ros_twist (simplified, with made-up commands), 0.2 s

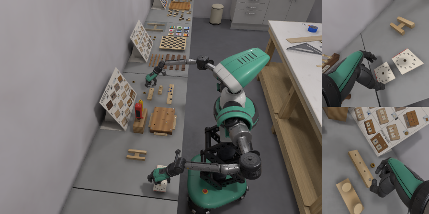R 621 -404 912, 0 -2 -100, 86 50 -1, 8, tips 18 30 107, 18 64 108, 7 43 74, -10 40 66, -22 39 59. L 424 476 944, 0 0 -100, -100 0 0, 84, tips 15 3 125, 24 -96 125, 6 -96 125, -10 -40 66, -21 -39 60. Base. Camera 334 1166 2155, 9 -73 -68, -99 -13 1

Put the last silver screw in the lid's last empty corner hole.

right_twist: {linear: {x: -0.005, y: -0.003, z: -0.038}, angular: {x: 0.00, y: 0.00, z: 0.00}}
right_gripper: {position: 0.008}
right_thumb: {thumb_x: 0.000, thumb_y: 0.000, thumb_z: 0.000}
right_index: {index_x: 0.000, index_y: 0.000, index_z: 0.000}
right_middle: {middle_x: 0.000, middle_y: 0.000, middle_z: 0.000}
right_ring: {ring_x: 0.000, ring_y: 0.000, ring_z: 0.000}
right_little: {little_x: 0.000, little_y: 0.000, little_z: 0.000}
left_twist: {linear: {x: 0.000, y: 0.000, z: 0.000}, angular: {x: 0.00, y: 0.00, z: 0.00}}
left_gripper: {position: 0.083}
left_thumb: {thumb_x: 0.000, thumb_y: 0.000, thumb_z: 0.000}
left_index: {index_x: 0.000, index_y: 0.000, index_z: 0.000}
left_middle: {middle_x: 0.000, middle_y: 0.000, middle_z: 0.000}
left_ring: {ring_x: 0.000, ring_y: 0.000, ring_z: 0.000}
left_little: {little_x: 0.000, little_y: 0.000, little_z: 0.000}
cmd_vel: {linear: {x: 0.000, y: 0.000}, angular: {z: 0.00}}
